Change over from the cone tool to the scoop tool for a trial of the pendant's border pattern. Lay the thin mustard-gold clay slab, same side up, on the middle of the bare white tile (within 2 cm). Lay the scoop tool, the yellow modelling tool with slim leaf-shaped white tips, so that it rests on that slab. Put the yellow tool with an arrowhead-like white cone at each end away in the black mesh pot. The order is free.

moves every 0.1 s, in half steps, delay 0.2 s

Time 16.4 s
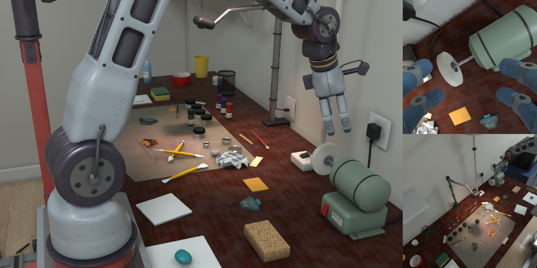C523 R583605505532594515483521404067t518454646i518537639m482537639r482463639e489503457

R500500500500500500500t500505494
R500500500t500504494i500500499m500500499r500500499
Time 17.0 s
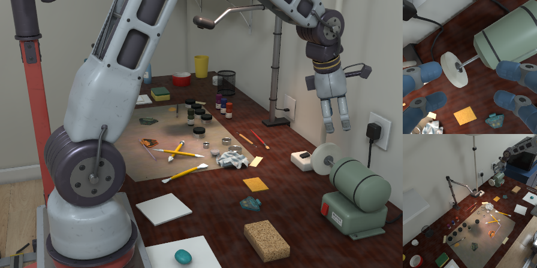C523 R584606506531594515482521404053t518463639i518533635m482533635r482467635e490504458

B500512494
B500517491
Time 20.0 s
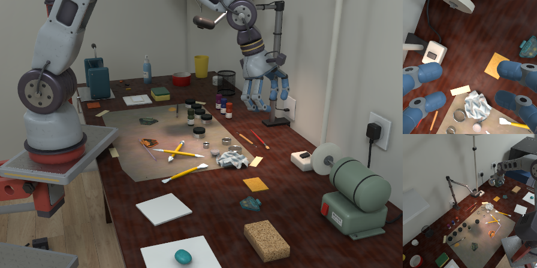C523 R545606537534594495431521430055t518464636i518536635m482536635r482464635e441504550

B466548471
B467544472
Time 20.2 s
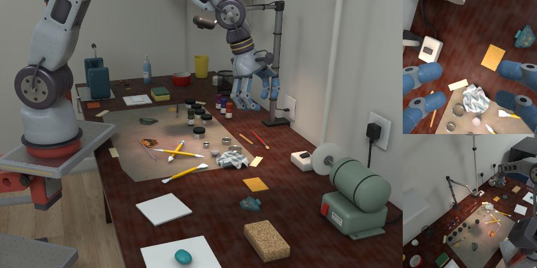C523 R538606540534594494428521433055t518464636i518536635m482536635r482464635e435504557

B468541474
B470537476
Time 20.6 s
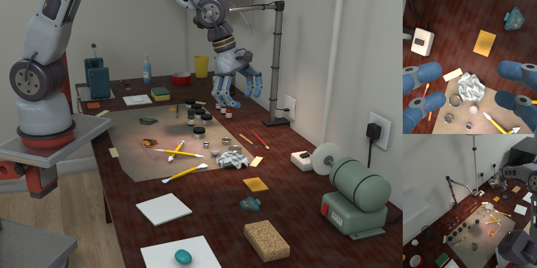C523 R527606543533594491424521439055t518464636i518536635m482536635r482464635e425504569

B478525483
B481521486
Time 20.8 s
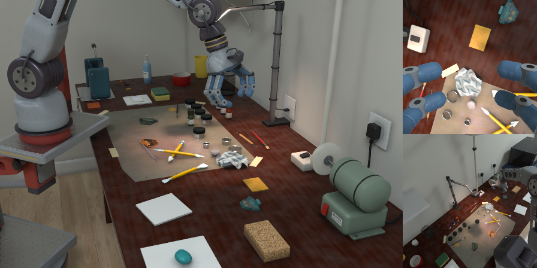C523 R522606544533594490422521441055t518464636i518536635m482536635r482464635e421504573

B484517488
B488513490
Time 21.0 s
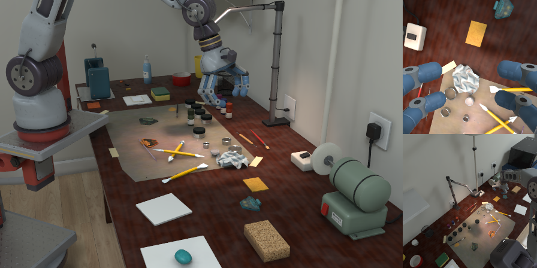C523 R519606546533594490421521443055t518464636i518536635m482536635r482464635e419504576

B491509493
B494505496
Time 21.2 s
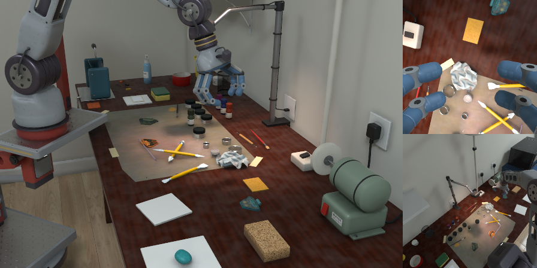C523 R517606546532594489420521444055t518464636i518536635m482536635r482464635e417504578

hold
hold
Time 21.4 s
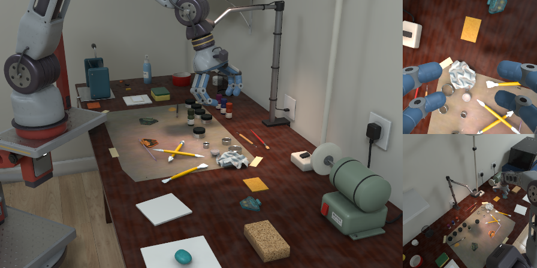C523 R515606547532594489419521445055t518464636i518536635m482536635r482464635e416504579

R502504500
R513520493502504502500
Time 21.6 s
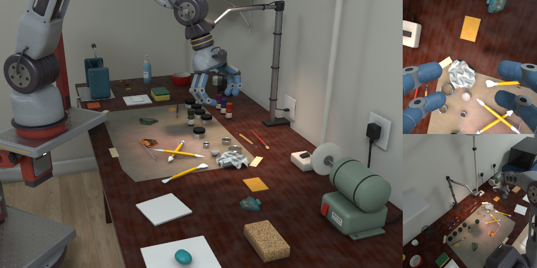C523 R515606547532594489419521445055t518464636i518536635m482536635r482464635e416504579

R530542485503506503500
R546566476505510505500
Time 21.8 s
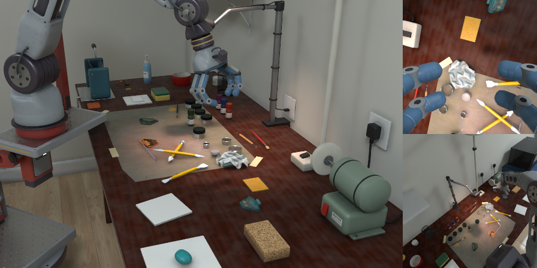C523 R516607546532594489419521446055t518464636i518536635m482536635r482464635e417505579

R557582471505514505500
R564594466507516505500
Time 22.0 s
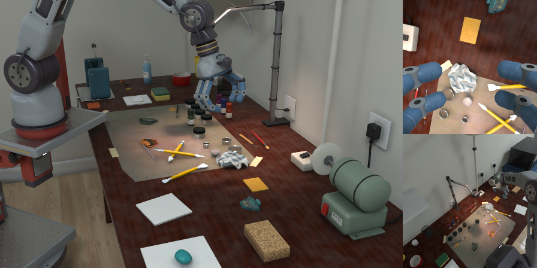C523 R520614544530595490417521448055t518464636i518536635m482536635r482464635e424509576

R564594466507516503500
R562596466505516505500
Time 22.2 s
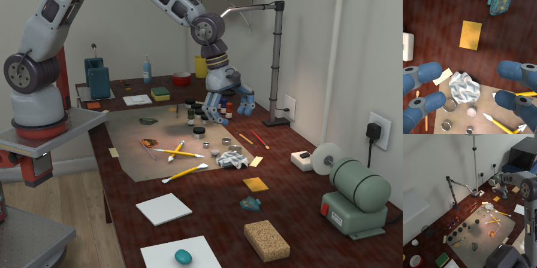C523 R527623541527596490414520454055t518464636i518536635m482536635r482464635e433516573

R561596470506514507500
R554600474510514516500
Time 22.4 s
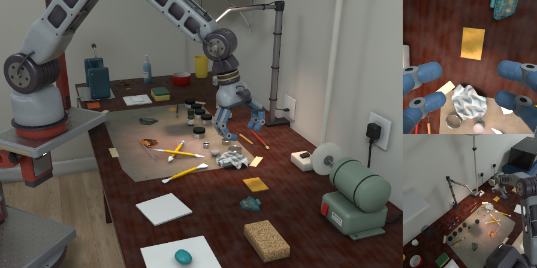C523 R533633537525596491411519459055t518464636i518536635m482536635r482464635e442524569

R540594479512512526500
R526574488510508528500
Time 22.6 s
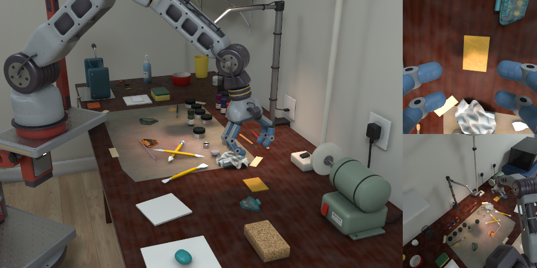C523 R539643534520598493408516464055t518464636i518536635m482536635r482464635e450534566

R511546496509504521500
R504520499504502511500
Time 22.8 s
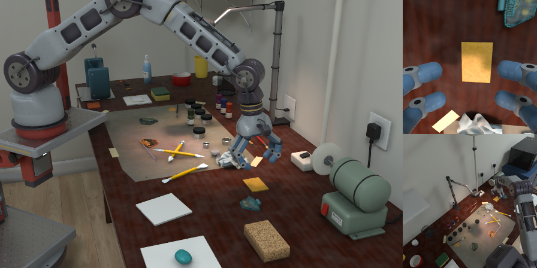C523 R542652533509600497406507468055t518464636i518536635m482536635r482464635e457546563

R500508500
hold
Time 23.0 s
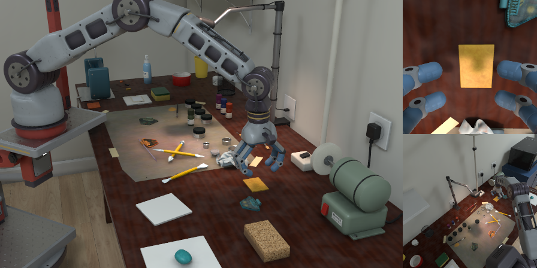C523 R542654533504600499405503469055t518464636i518536635m482536635r482464635e460551562

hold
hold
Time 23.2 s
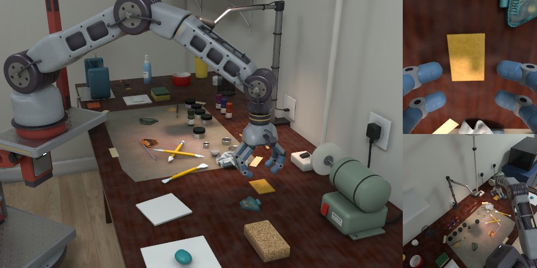C523 R542654533504600499405503469055t518464636i518536635m482536635r482464635e460551562

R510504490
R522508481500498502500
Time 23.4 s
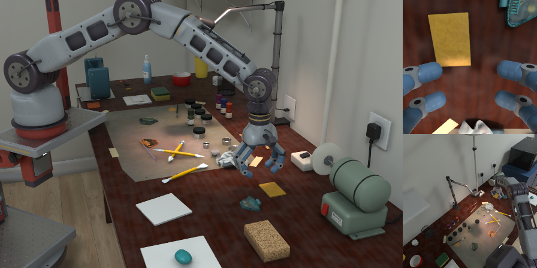C523 R542654533504600499405503469055t518464636i518536635m482536635r482464635e460551562

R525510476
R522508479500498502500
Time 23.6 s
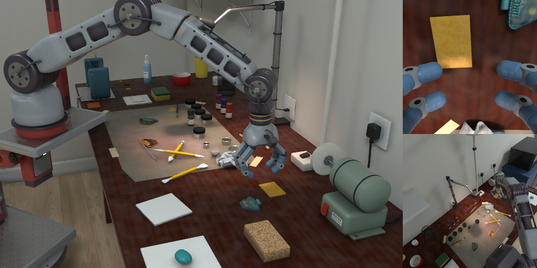C523 R544655531503600499405503468055t518464636i518536635m482536635r482464635e461554561

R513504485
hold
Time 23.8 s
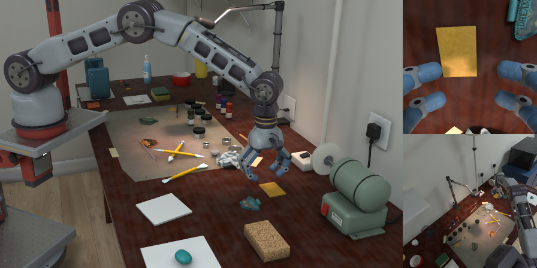C523 R546656529502600499405502468055t518464636i518536635m482536635r482464635e463558560

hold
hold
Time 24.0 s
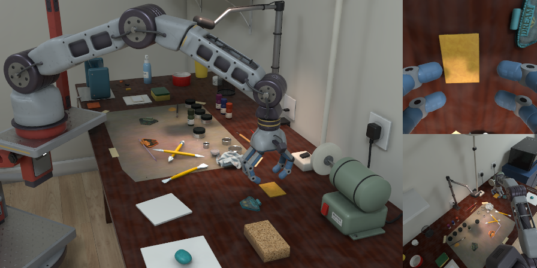C523 R547656528502600499405502467055t518464636i518536635m482536635r482464635e463560559

R513504493
R524510487500498502500
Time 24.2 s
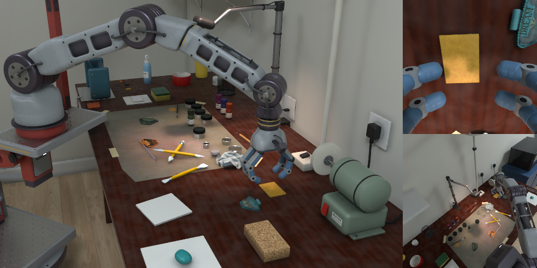C523 R547656528502600499405502467055t518464636i518536635m482536635r482464635e463560559

R524528487
R514542491500498502500
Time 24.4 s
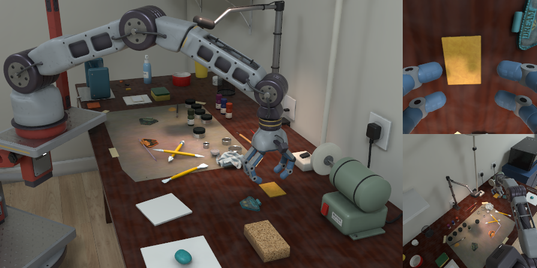C523 R549657526502600499406501467055t518464636i518536635m482536635r482464635e465564558

R507542496500500502500
R502532500500500502500
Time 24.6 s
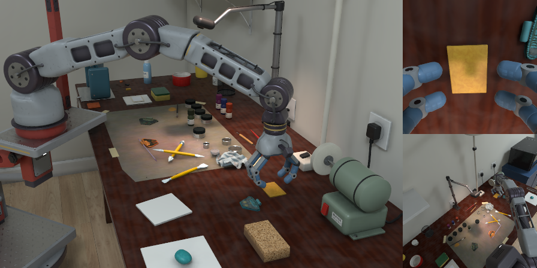C523 R551661526501600500406501466055t518464636i518536635m482536635r482464635e466569558

R500516500
hold
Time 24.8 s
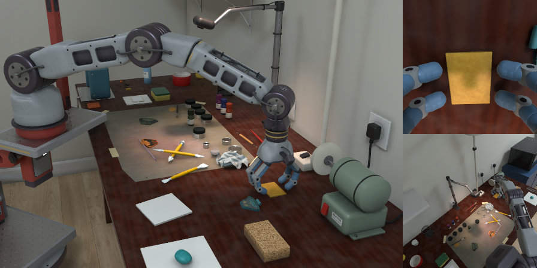C523 R551664525500600500406500467055t518464636i518536635m482536635r482464635e467573557

hold
R500506500t500503496i500496496m500496496r500504496
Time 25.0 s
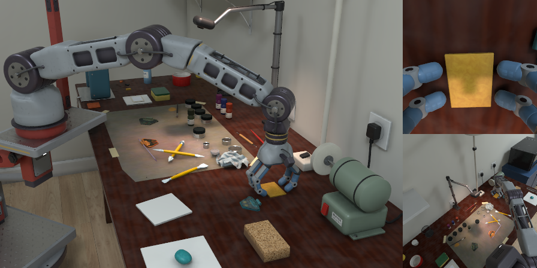C523 R551665525500600500406500466055t518465635i518536635m482536635r482464635e467573557

R500510500t500505496i500495496m500495496r500505496
R500510500t500505496i500495496m500495496r500505496
R500508500i500496498m500496498r500504498
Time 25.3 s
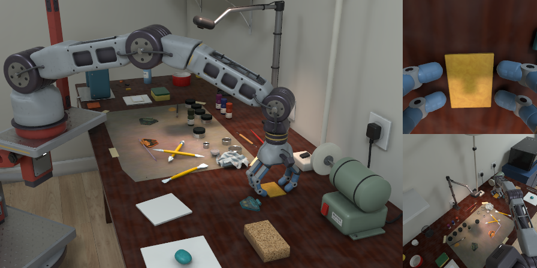C523 R551665525500600500406500466051t518466633i518534633m482534633r482466633e467574557

Ri500496499m500496499r500504499
Rt500497504i500499500m500499500r500501500
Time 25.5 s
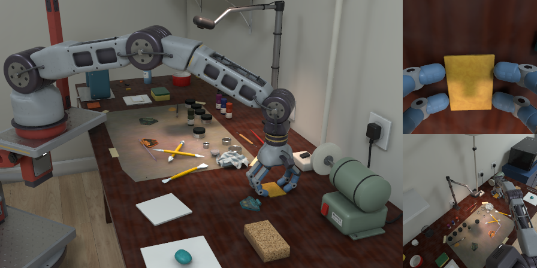C523 R551666525500600500406500466046t518469631i518531631m482531631r482469631e467574557

Rt500499503i500496499m500496499r500504499
Rt500501502i500495498m500495498r500506498
